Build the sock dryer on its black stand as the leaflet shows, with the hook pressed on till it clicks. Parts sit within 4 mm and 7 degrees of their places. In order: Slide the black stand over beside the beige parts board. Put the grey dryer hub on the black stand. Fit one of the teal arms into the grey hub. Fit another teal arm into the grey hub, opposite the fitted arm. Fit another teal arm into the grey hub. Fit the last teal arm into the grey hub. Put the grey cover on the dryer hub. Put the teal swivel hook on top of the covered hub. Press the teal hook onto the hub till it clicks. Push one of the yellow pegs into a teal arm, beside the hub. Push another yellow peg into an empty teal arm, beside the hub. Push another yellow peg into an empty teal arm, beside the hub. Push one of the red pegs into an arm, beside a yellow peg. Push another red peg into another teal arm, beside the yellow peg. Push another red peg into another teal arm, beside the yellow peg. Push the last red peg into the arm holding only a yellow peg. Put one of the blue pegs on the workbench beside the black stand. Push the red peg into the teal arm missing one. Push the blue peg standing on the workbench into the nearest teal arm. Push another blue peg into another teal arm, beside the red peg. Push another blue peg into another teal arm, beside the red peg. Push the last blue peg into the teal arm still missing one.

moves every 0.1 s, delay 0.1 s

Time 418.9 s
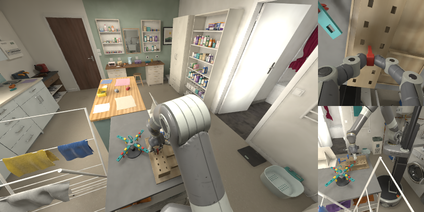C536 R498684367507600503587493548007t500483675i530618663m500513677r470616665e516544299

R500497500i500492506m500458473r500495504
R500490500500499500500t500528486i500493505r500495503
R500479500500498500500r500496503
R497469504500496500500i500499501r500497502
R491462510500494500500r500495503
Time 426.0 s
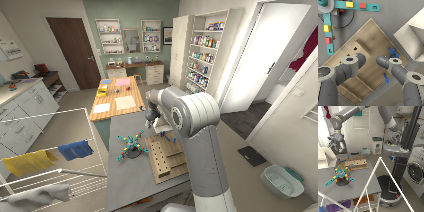C536 R492650401488598515546492589019t500478675i530620661m500520678r470622659e529543303

R561494502501500503500i500503497
R561497502501500503500
R558504502502500503500i500503497r500504496
R552515502502500503500i500503497
R541525501501500502500i500503497
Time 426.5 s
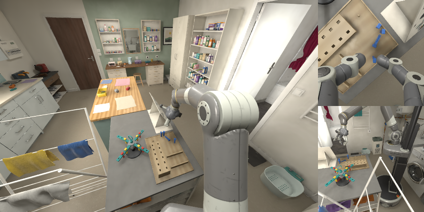C536 R525650402482597518546492589019t500478675i530618663m500520678r470622659e543540301

R530533501i500503497
R520538501i500504496
R512540500500500500500
R506541500i500506495
R503542500
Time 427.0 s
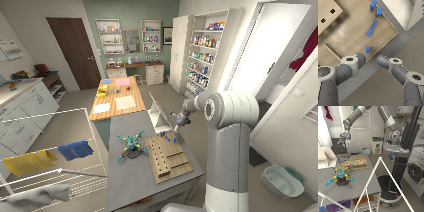C536 R538670403480596518545493589019t500478675i530615665m500520678r470622659e549546311

R500540500
R500537500i500505496
R500530499i500505496
R500521499i500505496
R500511499i500504496
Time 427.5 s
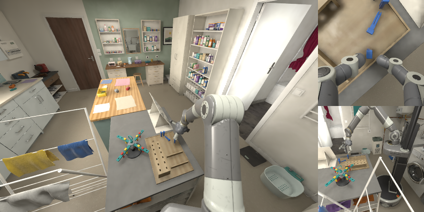C536 R538690402480596518546493589019t500478675i530621660m500520678r470622659e551554320

hold
R500500500
hold
hold
R499505500
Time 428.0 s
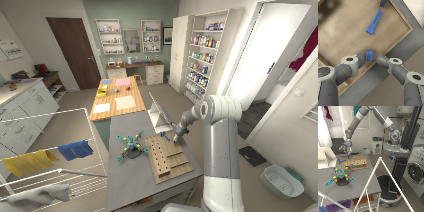C536 R538691403480596519546492589019t500478675i530624657m500520678r470622659e551555320

R499514500
R500518500
R500516500
R500510500
hold
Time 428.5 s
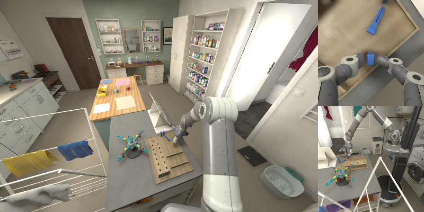C536 R538699403480596518546493589019t500478675i530624657m500520678r470622659e552559324

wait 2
Rt500504500m500496500r500503497
hold
Rt500504500m500496500
Rt500504500m500496500r500503497
Rt500499500m500500501
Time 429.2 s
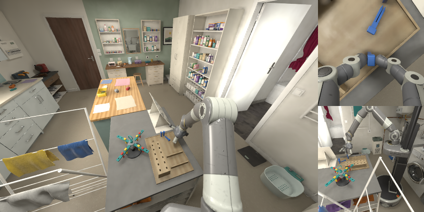C536 R538699403480596519546492589012t500482676i530624657m500517678r470621660e552559324

Rt500511495i500497503m500482492r500501499
Rt500522489i500493506m500466481r500498501
Rt500529484i500493506m500457472r500495504
Ri500492506m500459474r500494505
R500498500i500492506m500458474r500495504
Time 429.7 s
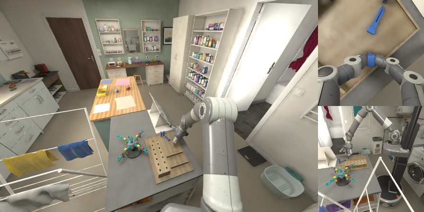C536 R538699403480596518546492589007t500484674i530616664m500514677r470613667e552559324

R500494500t500527486i500492506r500496503
R499483499i500492505
R495473498i500492505r500498501
R483468495i500492505
R470469492i500492505r500499500
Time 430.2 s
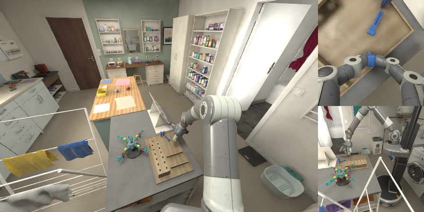C536 R534688402480596519546492589007t500484674i530605672m500514677r470608670e549552318

R458475489499500499500i500493503r500496502
R450481485499501499500i500496502r500494503
R446484485i500497501r500493504
R446484485i500496501r500494503
R447484487i500497501r500495503
